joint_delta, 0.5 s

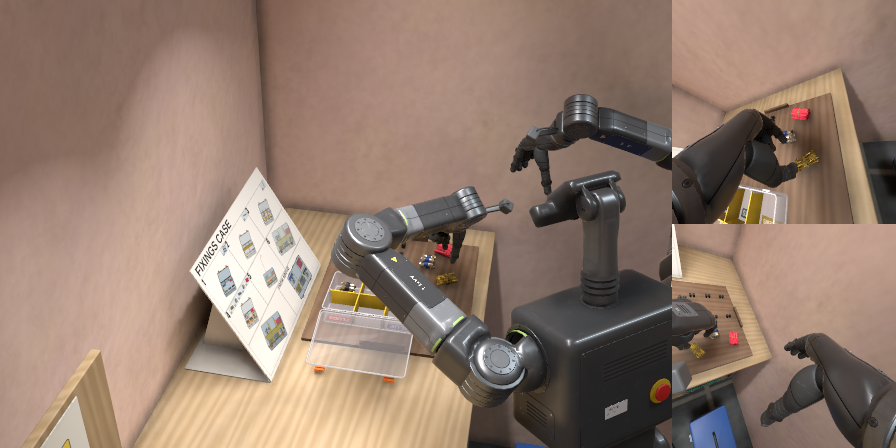R joints 136 46 -84 106 -91 94 -121, 501 -182 275, 0 0 -100, 100 0 0, 96, tips 15 -12 123, 21 106 124, 4 106 125, -13 107 122, -28 104 102. L joints 126 22 -104 104 72 -68 77, 545 -4 102, 3 -1 -100, -98 22 -3, 21, tips 15 -22 124, 15 -72 125, 6 -43 74, -10 -40 66, -21 -39 60. Torso joints 149. Camera -765 920 1221, 75 -36 -55, -44 -90 -1

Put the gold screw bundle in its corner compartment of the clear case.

R501500501499501501499500 L490496475509473518528499t500500500i500501500m499500500r500500499l500500500
